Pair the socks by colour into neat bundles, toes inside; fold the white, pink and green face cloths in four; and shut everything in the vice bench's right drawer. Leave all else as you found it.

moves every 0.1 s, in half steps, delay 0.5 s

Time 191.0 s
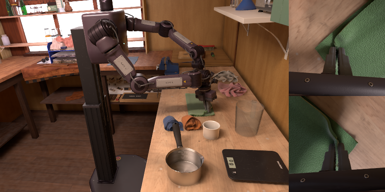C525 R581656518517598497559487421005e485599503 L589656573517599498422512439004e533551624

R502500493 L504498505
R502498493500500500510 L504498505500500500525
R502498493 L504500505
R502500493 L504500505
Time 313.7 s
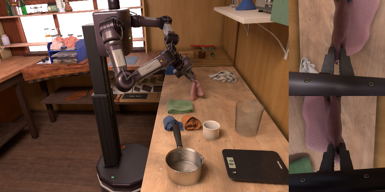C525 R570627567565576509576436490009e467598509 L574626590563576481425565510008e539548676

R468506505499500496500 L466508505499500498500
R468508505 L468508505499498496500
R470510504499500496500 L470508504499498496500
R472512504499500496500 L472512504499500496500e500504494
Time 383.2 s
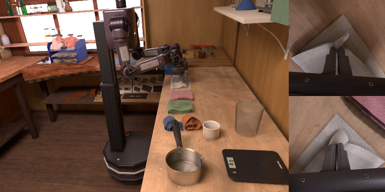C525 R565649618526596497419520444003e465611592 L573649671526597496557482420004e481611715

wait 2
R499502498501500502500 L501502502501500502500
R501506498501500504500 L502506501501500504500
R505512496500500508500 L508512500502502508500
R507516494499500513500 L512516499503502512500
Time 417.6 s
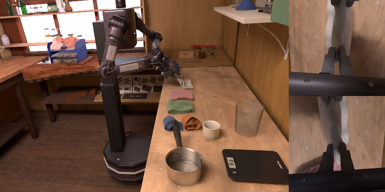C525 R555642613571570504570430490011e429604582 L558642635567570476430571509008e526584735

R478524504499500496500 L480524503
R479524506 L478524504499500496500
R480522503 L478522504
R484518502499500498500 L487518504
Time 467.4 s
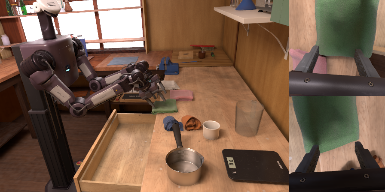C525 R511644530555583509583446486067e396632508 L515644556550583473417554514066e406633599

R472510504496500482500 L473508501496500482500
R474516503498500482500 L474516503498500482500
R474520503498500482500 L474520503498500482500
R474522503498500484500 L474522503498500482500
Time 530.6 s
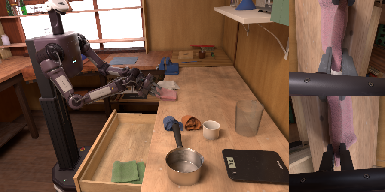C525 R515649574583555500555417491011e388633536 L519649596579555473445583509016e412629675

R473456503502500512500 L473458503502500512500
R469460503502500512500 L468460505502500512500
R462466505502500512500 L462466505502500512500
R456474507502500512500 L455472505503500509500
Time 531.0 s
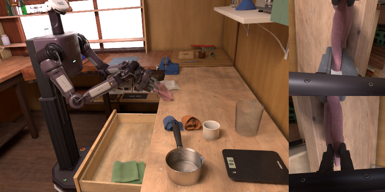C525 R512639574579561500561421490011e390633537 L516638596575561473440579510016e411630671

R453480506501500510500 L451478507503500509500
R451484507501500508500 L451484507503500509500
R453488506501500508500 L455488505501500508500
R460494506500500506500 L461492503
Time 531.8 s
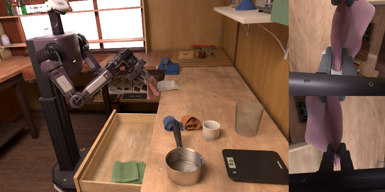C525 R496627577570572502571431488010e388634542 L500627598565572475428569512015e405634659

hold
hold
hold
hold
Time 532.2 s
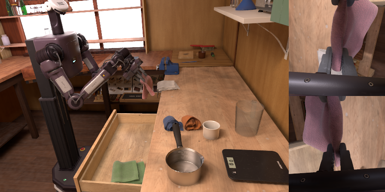C525 R491626577568573502573433488010e386635542 L495626599563574475427567512015e401636657

hold
R498498501501500502500
hold
hold
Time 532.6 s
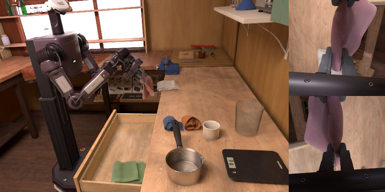C525 R491626577568573503573433488010e386635542 L495626599563574475427567512015e401636657

hold
hold
hold
hold
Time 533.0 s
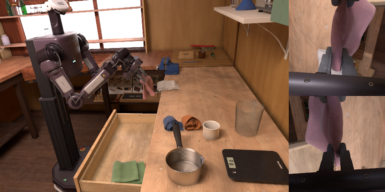C525 R491626577567574503574433488010e386635543 L495626599563574475427567512015e401636657

hold
B500499500
B501493500
B502484500
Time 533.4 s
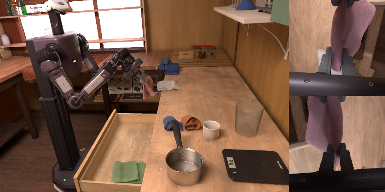C525 R491626577567574503574433488010e386635543 L495626599563574475427567512015e401636657

B503475500
B503466499
B504458499
B504451499
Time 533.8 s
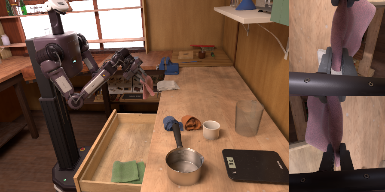C525 R491626577567574503574433488010e386635542 L495626599563574475427567512015e401636656

B505446499
B505442499
B506439500
B506437499
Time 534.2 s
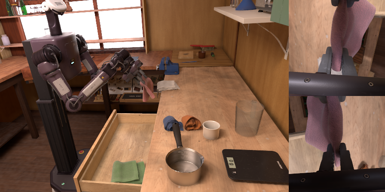C525 R491626565567574502574433488010e386636532 L495626586563574475427567512015e401636647

B506436499
B506437499
B506439499
B505443499
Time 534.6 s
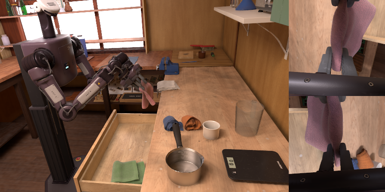C525 R489626536567574502574433488010e384635502 L493626558563574475427567513015e400636616

B505448500
B505454500
B504461499
B503468499
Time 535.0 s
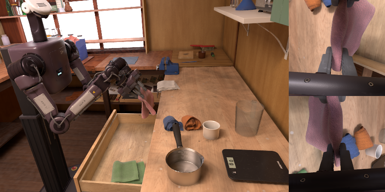C525 R488626510567574502574433488010e383635480 L492626532563574475427567513015e399636594

B502476500
B501485500
hold
hold
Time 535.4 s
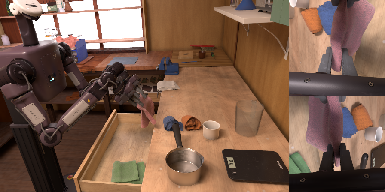C525 R487626487567574503573433487010e382635456 L491626509563574475427567513015e398636571

hold
hold
hold
hold
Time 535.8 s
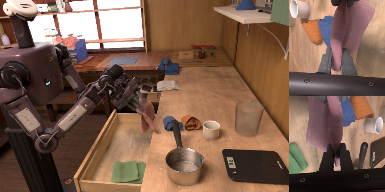C525 R487626478567574502573433487010e381635445 L491626499563574475427567513015e397636559

hold
hold
hold
hold
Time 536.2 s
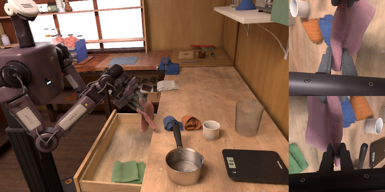C525 R487626479567574502573433488010e381635445 L491626500563574475427567513015e397636559

hold
hold
hold
hold
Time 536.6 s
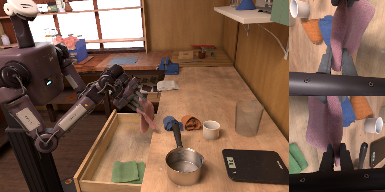C525 R487626479567574502573433487010e381635445 L491626500563574475427567513015e397636559

hold
hold
hold
hold
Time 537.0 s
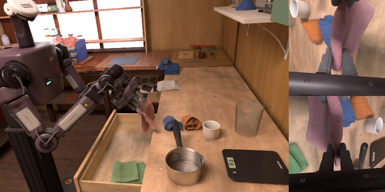C525 R487626479567574502573433487010e381635445 L491626500563574475427567513015e397636559

hold
hold
R498504501 L498504501
R499512503 L499512503
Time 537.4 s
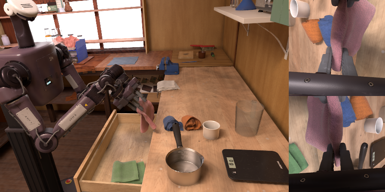C525 R487626479567574502573433487010e381635445 L491626500563574475427567513015e397636559

R498524505501500502500 L498524505501500502500
R498534507 L498534507
R498542507501498502500 L499542509501498502500
R500548506501498504500 L499550509
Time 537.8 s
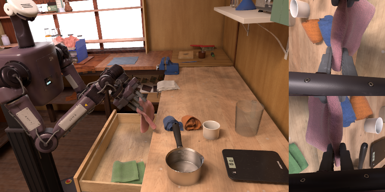C525 R487627479567574502573433487010e381635445 L491626500563574475427567513015e397636559

R500552506 L498552507499500503500
R500552506499500504500 L500552506499500504500
R499550503 L499552504501500504500
R499552503501500504500 L499550503501500504500
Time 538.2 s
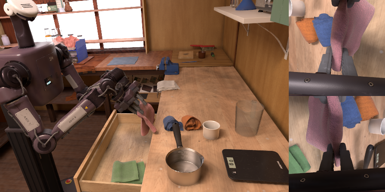C525 R487634480567575503574434488010e379636444 L491634501562575476426566513015e396637564

R501552502502500506500 L501550502501500504500
R504550501 L504550501501500504500
R506550500501500504500 L508550499501500504500
R509550497499500504500 L510548498499500504500
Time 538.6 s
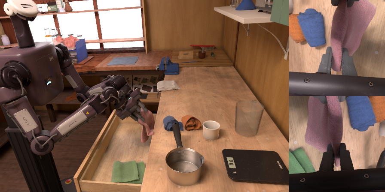C525 R488646481565576503576436488010e376637443 L491646503560576476424564513015e394637569

R510544498 L510542498
R510536498501500502500 L510536498
R508524497 L506524500
R504512499 L504514499
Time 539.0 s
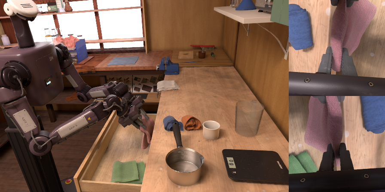C525 R489658481562578504578439487010e374638444 L492658503557579477422561513015e394637571

R500504500
L498500501
hold
hold
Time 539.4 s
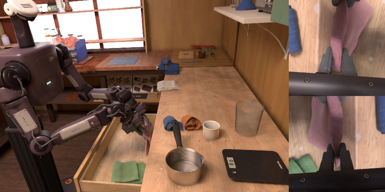C525 R491666481561579504579440487010e375638445 L495666502556579476421560513015e395636572

hold
hold
hold
hold
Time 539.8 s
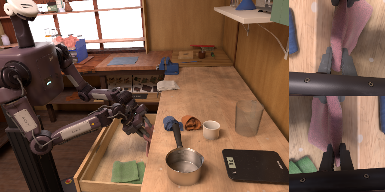C525 R492667481561579504579440487010e375638445 L495667502556579476421560513015e396636572

hold
hold
hold
R494500500 L496498499
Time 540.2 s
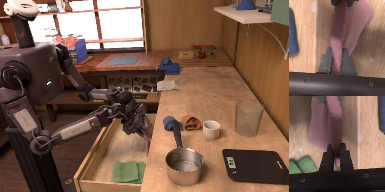C525 R492667481561579504579440487010e375638445 L495667502556579476421560513015e396636572

R489502500 L489500500
R481506501 L479506501
R473508501e479506501 L474510503502500499500
R469510503500498500500 L472510504
R472512504 L474510503
R474514503 L474512503
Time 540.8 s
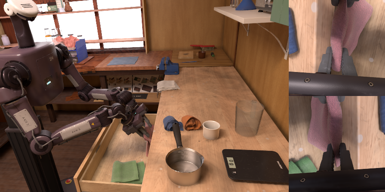C525 R491667481561579504579440487010e374638444 L495667502556579476421560513015e395636573

R473514501 L474514503
R474514503501500502500 L473516501
R474516503 L475516503
R475518503 L476516505
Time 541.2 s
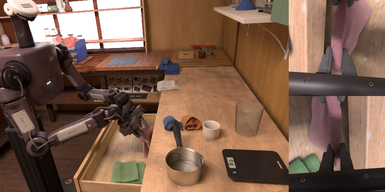C525 R487669481561579504579440487010e370639444 L490669503557579477421560513015e393637576

R477518502501500502500 L478516504
R475518503 L477520502501500502500
R477518502499500503500 L477518502
R484514502 L484514502
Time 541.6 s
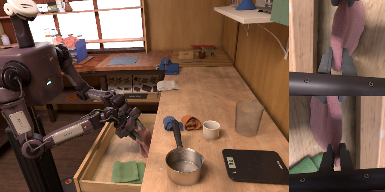C525 R480673482561579505579440487010e365640441 L484673503557579477421560513015e389637581

R490510502501500502500 L490508502500500500493
L494504502500500500493
L498500501500500500493
L498498501
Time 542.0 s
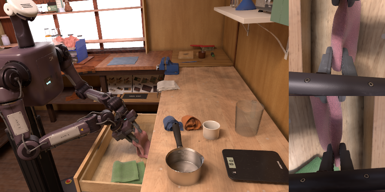C525 R476676482560580505579441487010e362640439 L480676504556580477421560513015e388637583

L498498501500500500494
L498498501500500500494
L498498501500500500494
hold
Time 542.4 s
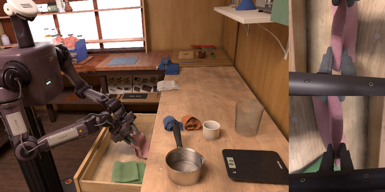C525 R474679483560580505580441487010e361640439 L478679504556580477421559513013e387637584

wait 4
R494500500 L494500500
R487504500499500503500 L489504500501500502500
R480510503500500506500 L482508502502500506500
R474512503501502508500 L474512503503500508500e482508492
R472514504501502508500 L472514504501500508500
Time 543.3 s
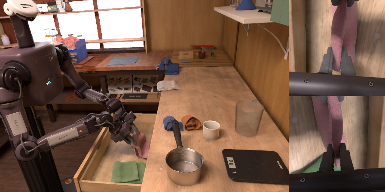C525 R474679483560580505580441487010e361640439 L478679504556580477420559513012e387637584

R471516502501500508500 L472516504501500508500
R471516502501500508500 L472516504503500508500
R472516504501500508500 L472516504501500508500
R472518504501500508500 L472516504501500508500
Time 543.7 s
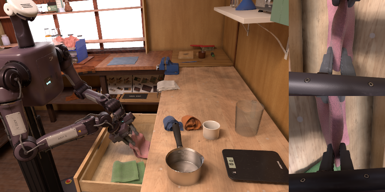C525 R471680483557582505581443487010e360640438 L475680505553582478419557513012e386637584

R472516504502500510500 L471516502502500510500
R472518504502500510500 L473518501502500510500
R474520503502500510500 L475520503503500509500
R479522501501500508500 L478524504503500508500
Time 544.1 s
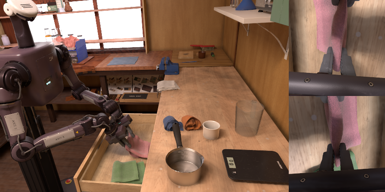C525 R464685484552585505585449486010e355641439 L468685506548585478415551514012e380638584

R484524502500500506500 L484524502500500506500
R490520502501500504500 L490518502
R494512500 L494510500
L496506501
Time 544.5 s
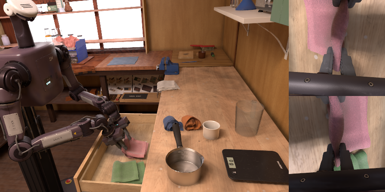C525 R459689485546589506588455486010e352641441 L463689506542589480412545514012e377639582

hold
hold
hold
R504498499500500500513 L504496499500500500511
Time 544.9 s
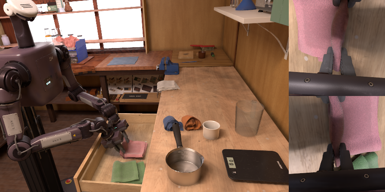C525 R456693485544590507589458485010e351641442 L460693506539590480411542514012e376639582

R510494498500500500531 L508494499501500502529
R515492499 L515492499
R516490498501500502540 L516490498500502500540
R518490498500500500540 L518490498500500500540
R516490498500500500536 L516490496500500500539
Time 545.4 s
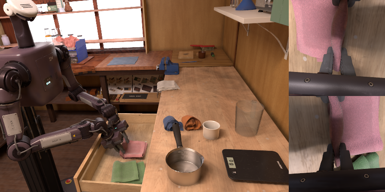C525 R456693485544590507589458485010e351641442 L460693506539590480411542514012e376639582

R510492498
R502496499500500500513 L500496500500500500514
R490498502 L492496501501500502500
R484498502499500503517 L485496501501500502504
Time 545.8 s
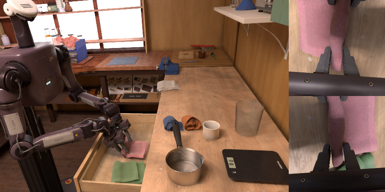C525 R461692484544590507589458485039e354641444 L464692506539590480410542515035e378640579

R481496501499500504500 L479498501501500504500
R480496503502500506504 L478498504500500506504
R478498504502500506500 L478498504499500504500
R478498504501500504504 L480498503501500504503
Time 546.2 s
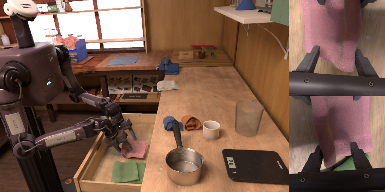C525 R461691484543590507590458486060e354641444 L465691506538590480410541515063e378640578

R479496501499500504500 L480498503501500504500
R481498501499500504500 L481496501499500504500
R486500503501500504500 L485498501501500504500
R490498502 L490498502
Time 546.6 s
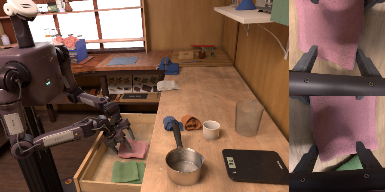C525 R457690485540592508591462485071e352642445 L461690506535591480409538515071e375641577

R494498500 L494498500
L496500499500500500503
R498498501
hold
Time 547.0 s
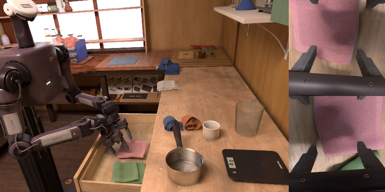C525 R454690485537593508592465485075e350642446 L457690507532593481408535515074e372641577

hold
hold
hold
R500494500500500500497 L501494502500500500496
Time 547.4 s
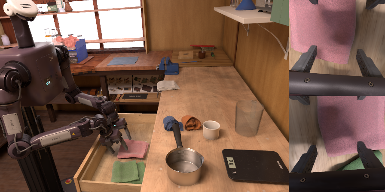C525 R453690485537593508592465485075e349642446 L457690507532593481408535515076e372641577

R502490499 L505488502501500502484
R504482501501500502486 L510482505501498502500
R504480501501500502473 L517480506503498501470
R504486501 L521486511504498501500
R504496501500500500471 L521494511504498501482
R503502503 L524500513504498501500
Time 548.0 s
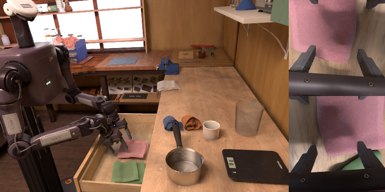C525 R453689485536593508592465485075e350642446 L457689507531593481407534516077e372641575

R501502504500500500485 L524502513506498500486
R501502502 L524504513506498500500
R501504502500500500489 L526506512506498500489
R501508502 L528512511506498500500
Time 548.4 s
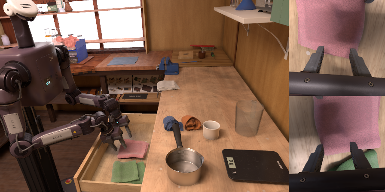C525 R454686485536593509593466485042e351642447 L461686509531594484407533515041e373641573

R501510504499500498492 L527518509507498502491
R499512504 L524522508507498502500
R499514503 L521524505504498501500
R500510500500500500500 L514518503
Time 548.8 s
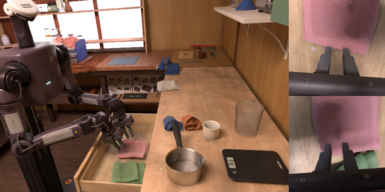C525 R455687486535593508593466485009e352642448 L468687512531594489407532515009e379641572

R498506501 L508510504502500499500
L501504502502500499500
hold
hold
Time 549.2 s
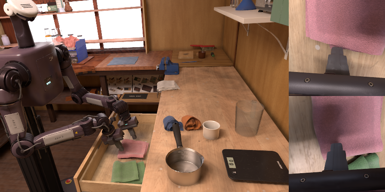C525 R456690487536593508593466485000e352642447 L474693514530595494406530515000e386639571

hold
R498500501 L499500498
R498504501 L502502499
R499506498 L504504499
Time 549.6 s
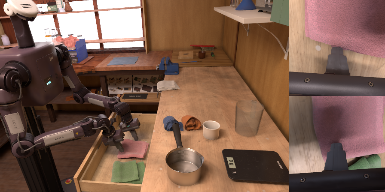C525 R456691487536593508593466485000e352642447 L475694514530595495406530515000e387639572

R499508498 L504508499
R498510501 L504510499
R498510501 L503510501
R498510501 L503508501
R498510501 L503510501
R498508501e500500513 L502508499
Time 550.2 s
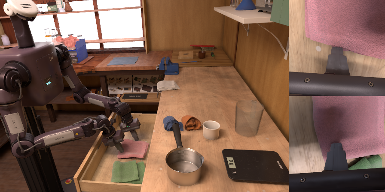C525 R456693487536593508593466485000e352642447 L476695514530595495406530515000e388639571

Re500500513 L500508500
hold
hold
L500506500502500499500
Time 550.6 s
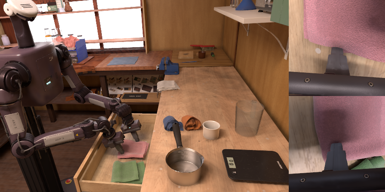C525 R456695487536593508593466485000e353642447 L476697514530595495406530515000e389639571

hold
hold
hold
L501508502
